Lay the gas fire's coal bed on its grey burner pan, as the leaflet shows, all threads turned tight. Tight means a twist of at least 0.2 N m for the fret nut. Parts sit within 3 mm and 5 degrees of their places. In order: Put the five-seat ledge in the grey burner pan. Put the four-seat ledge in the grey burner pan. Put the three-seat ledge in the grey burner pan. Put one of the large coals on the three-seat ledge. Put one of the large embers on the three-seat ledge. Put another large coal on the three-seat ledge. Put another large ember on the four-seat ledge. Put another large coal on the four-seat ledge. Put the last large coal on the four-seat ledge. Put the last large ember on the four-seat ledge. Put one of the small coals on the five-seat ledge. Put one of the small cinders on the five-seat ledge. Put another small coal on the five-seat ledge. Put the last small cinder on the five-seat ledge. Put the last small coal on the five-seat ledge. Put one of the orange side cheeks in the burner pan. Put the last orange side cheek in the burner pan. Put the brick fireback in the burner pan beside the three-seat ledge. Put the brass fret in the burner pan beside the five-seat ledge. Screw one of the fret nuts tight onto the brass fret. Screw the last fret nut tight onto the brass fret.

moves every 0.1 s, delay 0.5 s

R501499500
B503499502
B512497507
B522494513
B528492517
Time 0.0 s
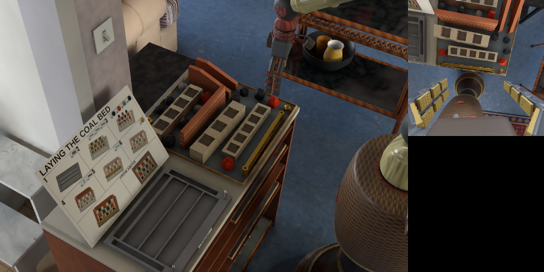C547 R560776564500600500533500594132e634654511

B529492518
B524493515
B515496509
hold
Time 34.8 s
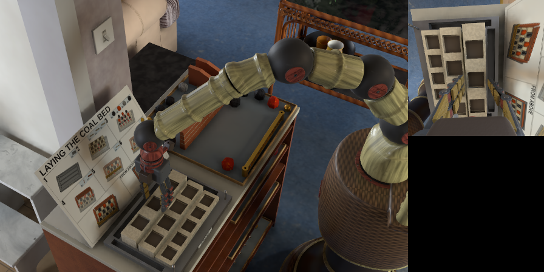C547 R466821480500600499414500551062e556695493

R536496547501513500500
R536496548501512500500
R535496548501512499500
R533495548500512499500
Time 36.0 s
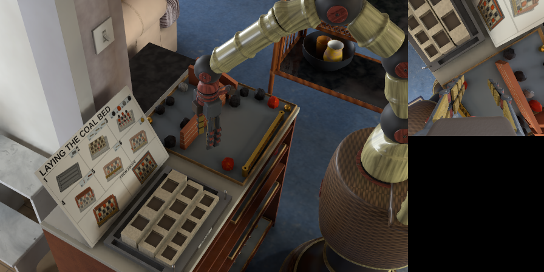C547 R505810536499600499450500586062e584673518

R519496555501513500500
R519496555501512499500
R518498555501512499500
R518503554501512500500
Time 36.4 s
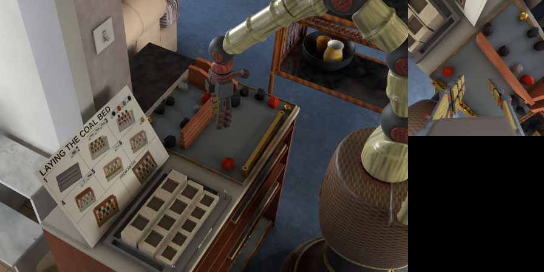C547 R515809558499600499466500594062e589671527

R516514549501511500500
R514524542501509500500
R509531526
R504529510
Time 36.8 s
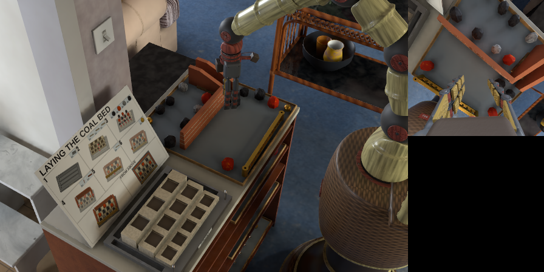C547 R523808581499600499483501599062e592673537

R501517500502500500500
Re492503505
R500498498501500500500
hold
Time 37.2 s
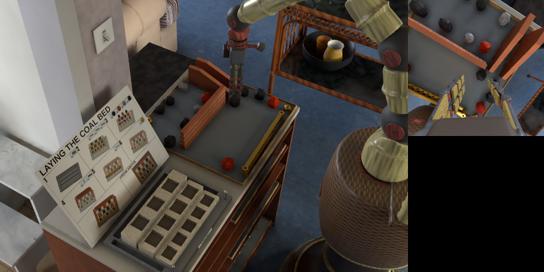C547 R529814601499600498499502600062e592678549

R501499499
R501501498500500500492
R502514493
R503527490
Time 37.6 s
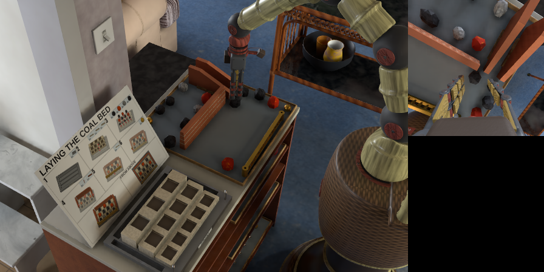C547 R530822604500600500500500600062e589682552

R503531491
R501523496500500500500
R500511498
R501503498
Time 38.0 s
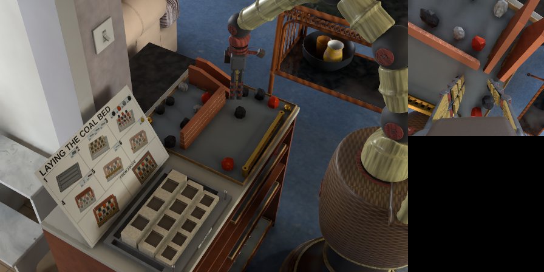C547 R530822604500600500500500600062e589682552

hold
hold
hold
hold
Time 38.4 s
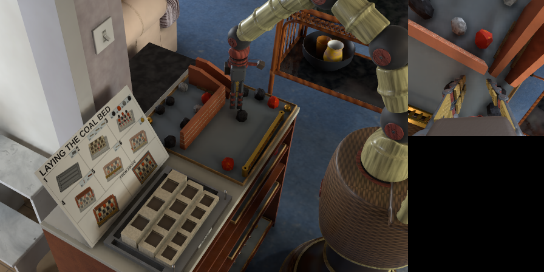C547 R530834602500600500500500600054e585688555

R500498498
hold
hold
hold
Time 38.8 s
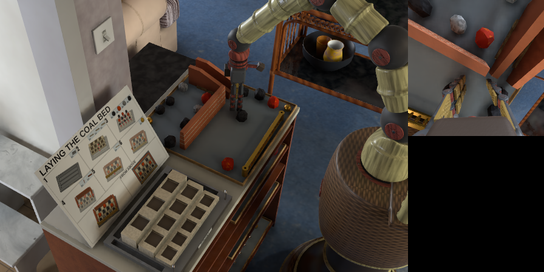C547 R531835602500600499500501600054e585688555

R501489499
R501479499
R501468499
R501467498
R500476499
R500490499
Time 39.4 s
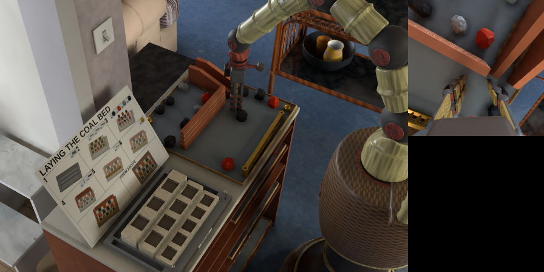C547 R530835601500600499500501600054e585688555

hold
hold
hold
hold
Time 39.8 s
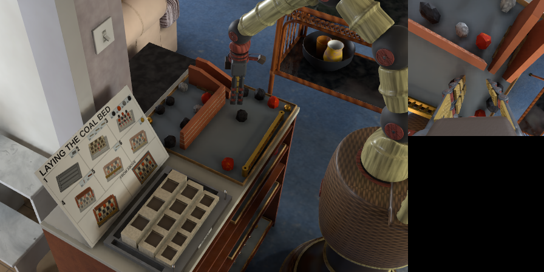C547 R531824601500600500500500600054e589682551

hold
hold
R504497489
R507495479
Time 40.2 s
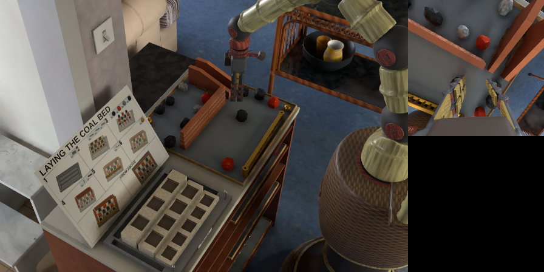C547 R530822601500600499500501600054e589681551

R510494468
R511494465
R510499469
R507502479
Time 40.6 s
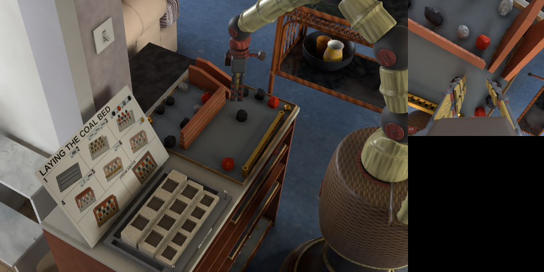C547 R530822601500600499500501600054e589681551

R503503490
R501500497
hold
hold
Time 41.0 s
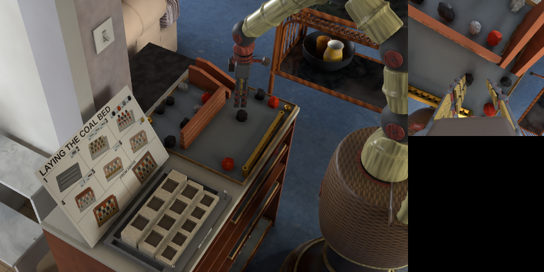C547 R534821590500600500500500600054e592677544

hold
hold
R500513498
R500527498
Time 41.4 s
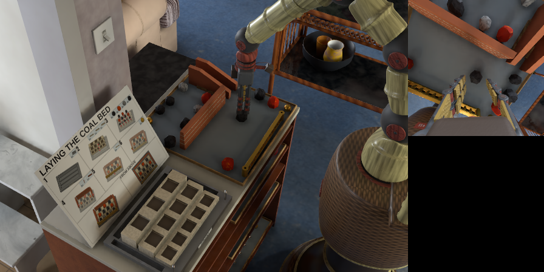C547 R536822585500600500500500600054e593676542

R501531498
R501523499
R502512499
hold
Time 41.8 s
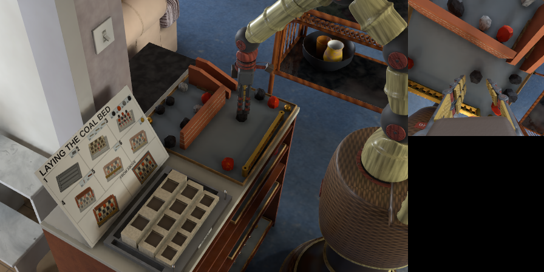C547 R536822585500600500500500600054e593676542

R501498499
hold
R500499499500500501460
R500499499500500501460
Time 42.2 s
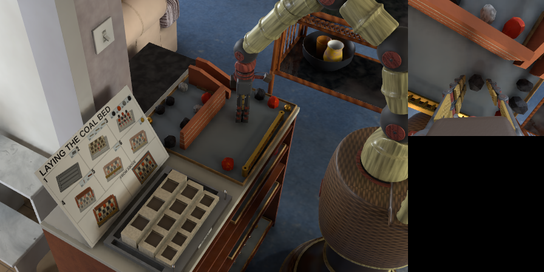C547 R536834585501600499500501600054e588681546

R501498499500500500460
hold
R501498500500500500460
R501499499500500500460
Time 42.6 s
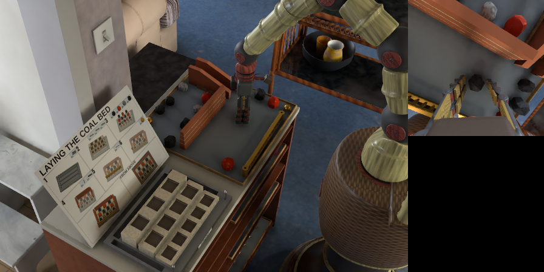C547 R536834585500600500500500600054e588682546

R501499499500500500490
R501499499500500500490
R500496498500500500490
R498484495
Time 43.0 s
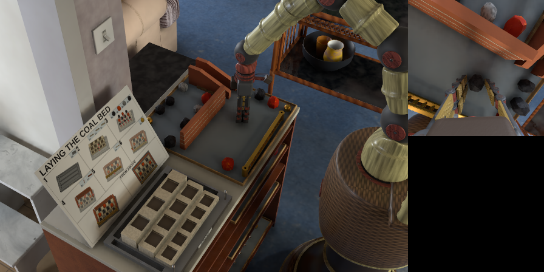C547 R536834585500600499500501600042e588682546

R493471489
R485466476
R477470464
R471479456
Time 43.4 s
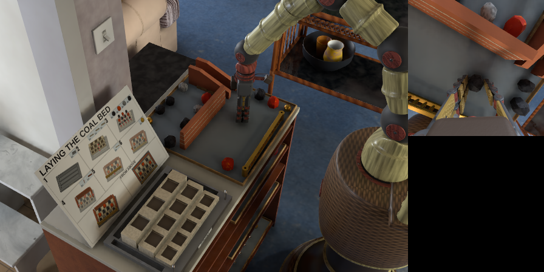C547 R536834585500600499500501600040e588682546

R468487453
R468492452
R468493452
R469493452
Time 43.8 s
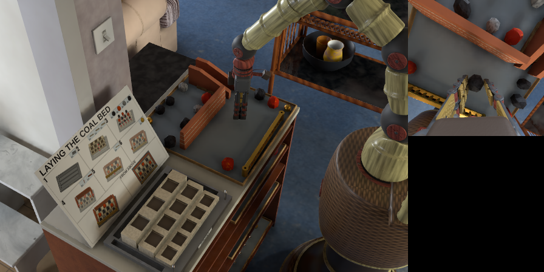C547 R532824578500600500500500600040e590677541

R469494452
R468494452
R468494452
R468494452
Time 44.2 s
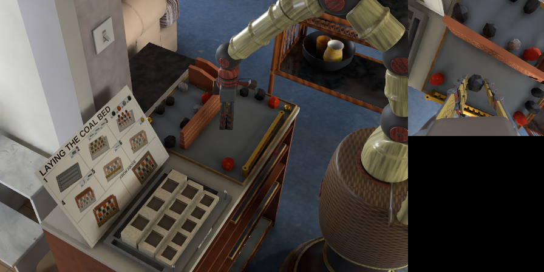C547 R519819559500600500500500600040e587675530

R468493452
R468493453
R469494453
R469494454
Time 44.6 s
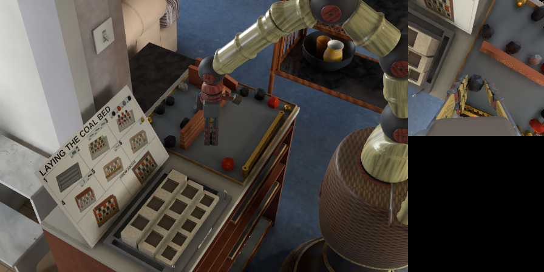C547 R506817539500600500500500600040e581675521

R469493453
R469493453
R469493453500500501500
R469494453
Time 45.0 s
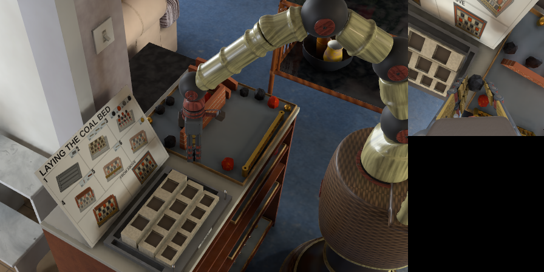C547 R492815518500600500500500600040e575678512

R469494453
R469494454
R469495454
R469501454
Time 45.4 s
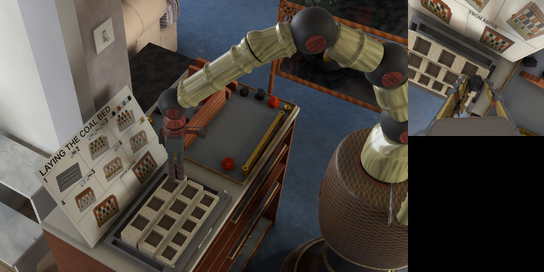C547 R479813498500600500500500600040e567683503

R471508456
R479517468
R488521482
R497515494
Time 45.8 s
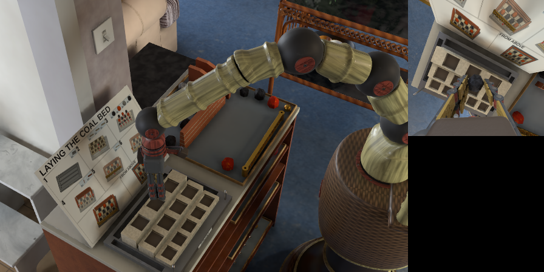C547 R466811479500600500500500600040e560690493

hold
hold
R502498501
hold
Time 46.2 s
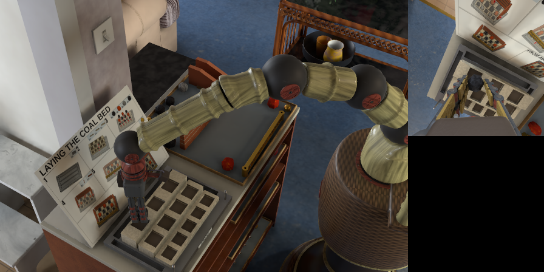C547 R456816462501600500500500600040e551703484

hold
R501498502
R502498502
R502498502
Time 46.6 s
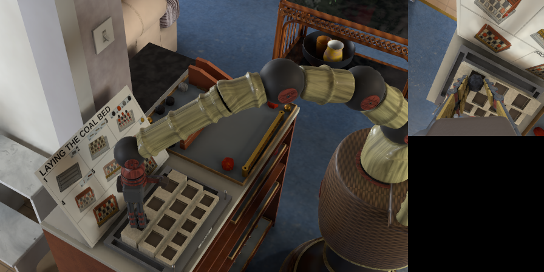C547 R455819461500600500500500600040e550705483

hold
hold
R502502501
R502505501
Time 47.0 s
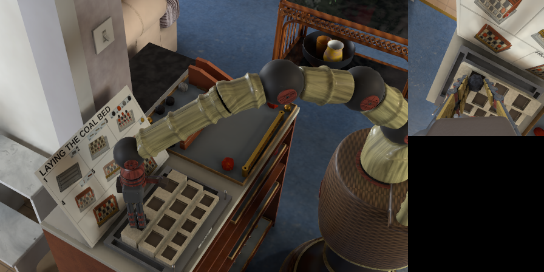C547 R455819461500600500500500600040e550706483

R502506501
R501503500
hold
hold
R502499501
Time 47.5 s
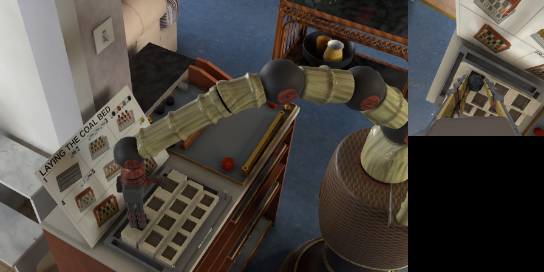C547 R455820462500600500500500600040e549706483

hold
R502499501500501500513
hold
R502499501500500500500
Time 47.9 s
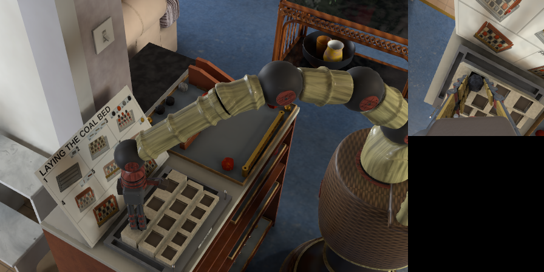C547 R455822462500600500500500600040e549707483

hold
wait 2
R501494501
R501481501
R503467505
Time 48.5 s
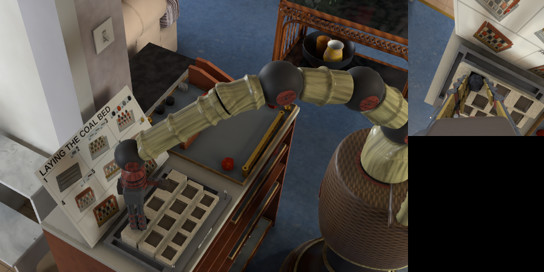C547 R455822462500600499501501600042e549707483

R508459518500501500500
R514462534500502500500
R517473548500503500500
R519485554500504500500
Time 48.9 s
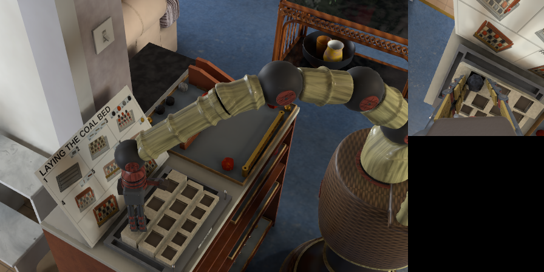C547 R455822462500600500501500600054e549707483

R520495556500504499500
R521498555500504499500
R521499556500504500500
R521498556501504500500
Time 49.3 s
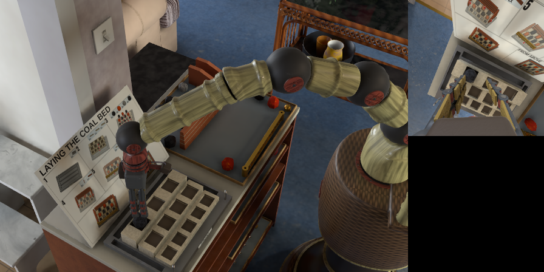C547 R458809468499600500502500600054e554697487

R522499557501504500500
R521499556501504500500
R521499556500504499500
R520499556500504499500
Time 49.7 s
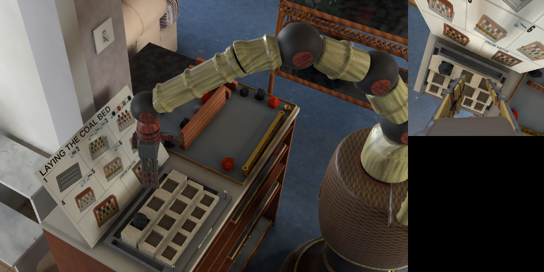C547 R465805491500600499507501600054e560689498

R520499556501504500500
R521499556501504500500
R521499556501504500500
R521499557501504500500
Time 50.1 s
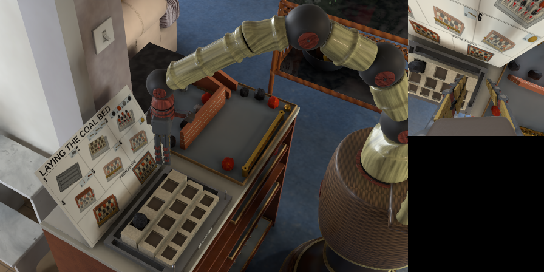C547 R473806514499600499513501599054e566684509

R521499556501504500500
R521499556500504500500
R521499556500504499500
R521500556501504499500
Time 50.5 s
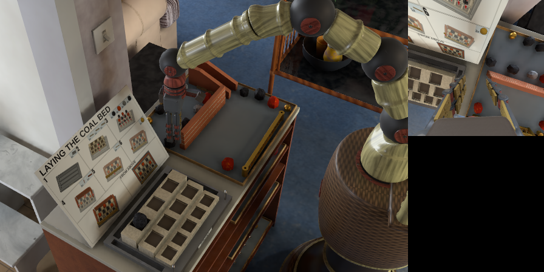C547 R480806537499600499519501598054e570682519

R520499556501504500500
R520500555501504500500
R520502555501504500500
R520507554501504500500
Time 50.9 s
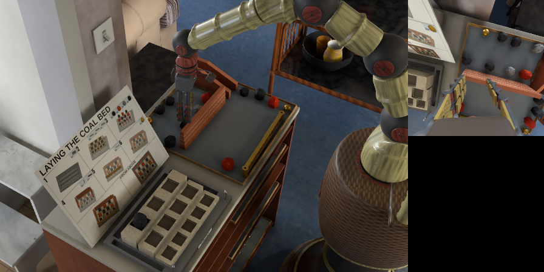C547 R488806561499600499524501597054e573682530

R518516550501503500500
R516527542501503500500
R510532526
R505529510
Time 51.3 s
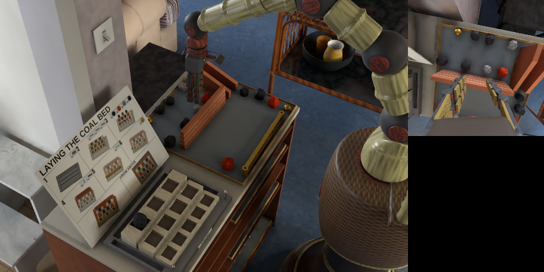C547 R496806584499600499530501595054e576683541

R501516500501500500500
R501505497
hold
hold
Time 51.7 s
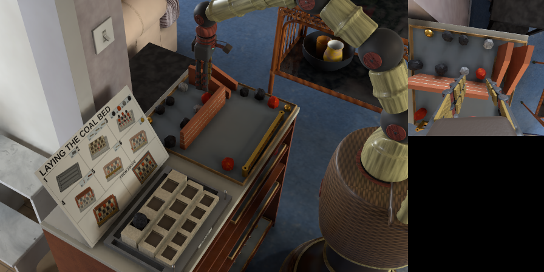C547 R503813605500600499535501594054e577690552

hold
hold
R500498498
R500498497
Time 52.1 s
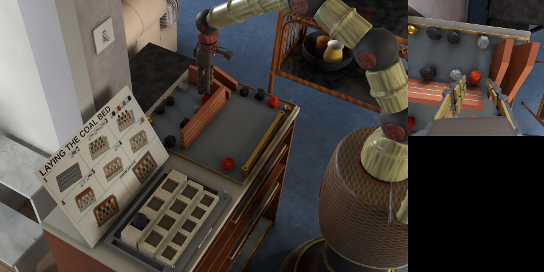C547 R504822608500600499535501594054e575694556

hold
hold
hold
R501512498
R501526497
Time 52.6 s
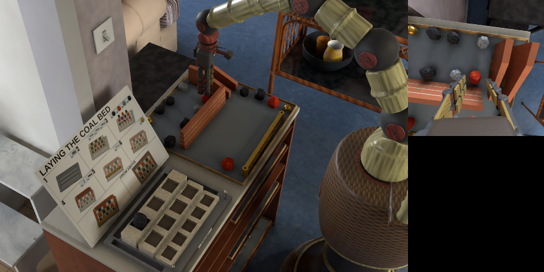C547 R504822608500600499535501594054e575694555

R501532497
R500524499
R501512499
hold
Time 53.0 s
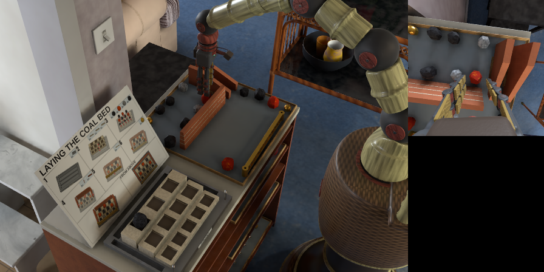C547 R504822608500600500535500594054e575694555

hold
hold
hold
R501499499500500500460
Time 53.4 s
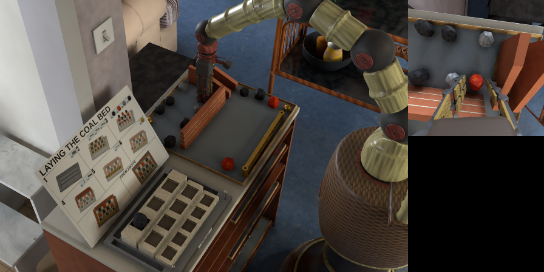C547 R503833607500600499535501594054e572700557

R501498499500500500460
R501498499500500500460
hold
R501498498500500500460
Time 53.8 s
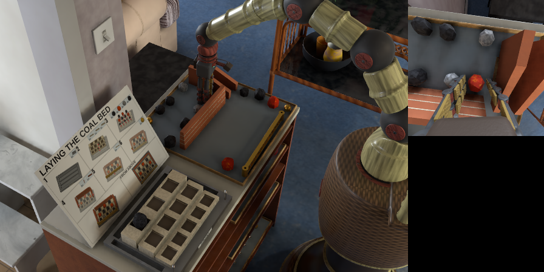C547 R504834607500600500535500594054e572701557

R501498498500500500460
R500498499500500500490
R500498499501500500490
R501490499501500500490
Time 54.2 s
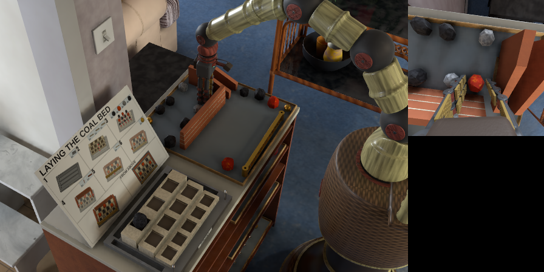C547 R504834607500600499535501594049e572701558

R501475499
R501459499
R501447499
R499444494
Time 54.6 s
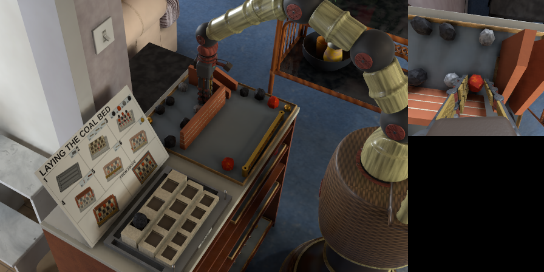C547 R504834607500600499535501594041e571701558

R496445487
R492457473
R488470459
R485485449
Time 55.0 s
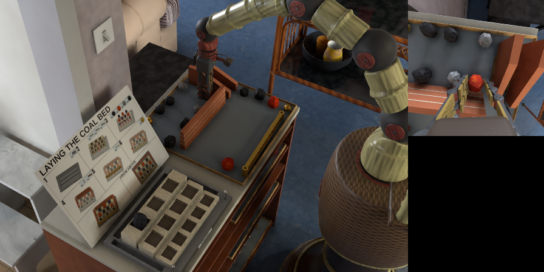C547 R504826607500600500535500594041e574696555

R484495445
R483500445
R484501445
R484501446499499501500
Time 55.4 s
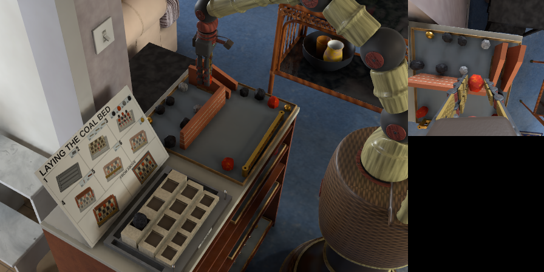C547 R502805602499600500535500594041e579685549

R484502446
R484502446
R483501446
R484502446
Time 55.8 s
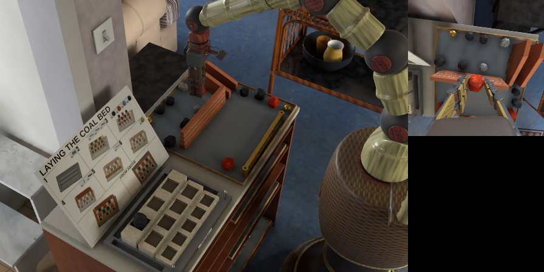C547 R496802581500600501535499594041e577681538

R484502447
R484502447
R484501447
R484501447
